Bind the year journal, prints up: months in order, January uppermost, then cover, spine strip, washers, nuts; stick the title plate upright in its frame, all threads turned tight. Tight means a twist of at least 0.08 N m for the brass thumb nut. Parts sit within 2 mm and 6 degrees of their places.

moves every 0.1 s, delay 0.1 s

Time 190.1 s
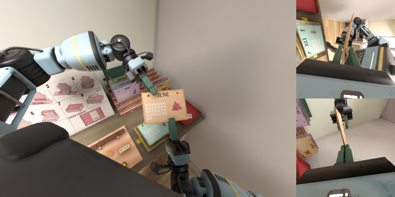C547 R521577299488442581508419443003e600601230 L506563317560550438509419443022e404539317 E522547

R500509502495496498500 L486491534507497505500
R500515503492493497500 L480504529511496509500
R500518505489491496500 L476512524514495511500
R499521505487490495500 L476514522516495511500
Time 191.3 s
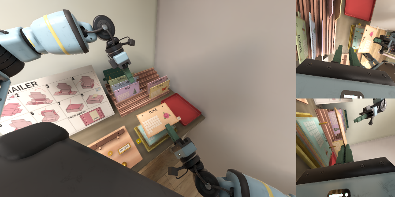C547 R520600304449490585503401490003e617586228 L478572348535593488547471417022e396526311 E522547

R500522501494496498500 L476516521514496511500
R500516500498498499500 L479521519513496510500
R500511500 L485523513509497507500
R500508500 L492520506504498503500
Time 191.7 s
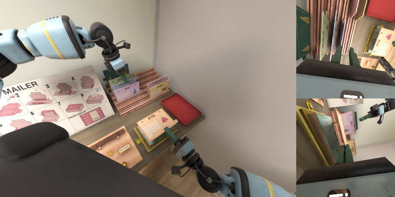C547 R520609304443500582500400500003e617585228 L468580357519598510556497417022e393527310 E522547

R500505500 L497514502502499501500
hold
hold
hold
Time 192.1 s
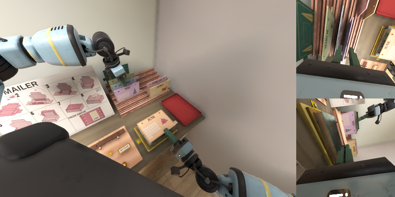C547 R520612304443500582500400500003e617586227 L465586359516598514557503418022e392529310 E522547

R500501500498500499500 L500510501
R500503500496500498500 L500519501
R500505501495500497500 L500523500
R500506501495500496500 L501521499500500500478
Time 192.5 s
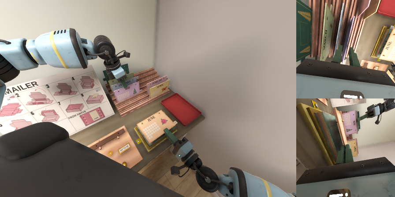C547 R520612304443503582498400503003e617585228 L465590359516598514557503418022e392530310 E522547

R500506500495500496500 L500513500
R500504500496500497510
R500502500498500499507
hold
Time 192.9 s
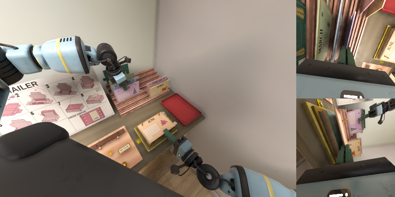C547 R520615305443512581493401510005e618582230 L465596359515598514557503418003e392532310 E522547

hold
R501500499 L500499500
R503500495 L500493500e500495499
R506500490 L500484500e499491498
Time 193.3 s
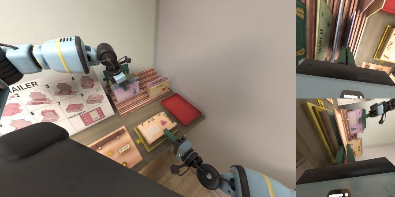C547 R520615304443512581493401510009e618582230 L465596359515598514557503418003e392532310 E522547

R510498485501501500500 L500470500e500488498
R511495483503502501513 L500457500e501486498
R506489488507504503500 L501449498499500500500e503482498
R500482494511507505500 L505450495497501499500e506480499
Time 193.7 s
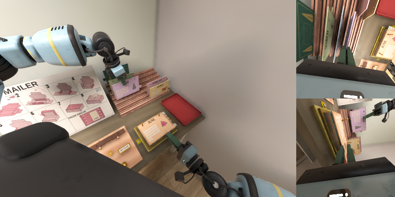C547 R524614299444510582494401508016e621582224 L465583359516598514557503418003e392528309 E522547

R498476496514509506500 L514462487492504497500e511486503
R498475497515509506500 L523478478486506495500e514492506
R498476497515509506500 L527491474484507494500e516500509
R498475497515509506500 L529497473483508494500e516502509
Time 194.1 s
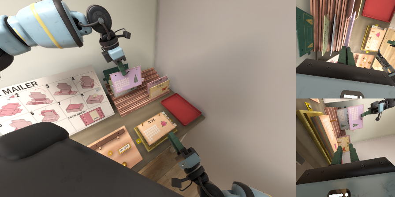C547 R524605297454490588501401490022e618589221 L471567353521598502552490415003e396521310 E522547

R497476495515510506500 L528502471483508494500
R498475495515510506500e483516505 L528500472483507493500
R498475495515509505500 L528500472483507494500
R498475495515509505500 L528499472483508494500
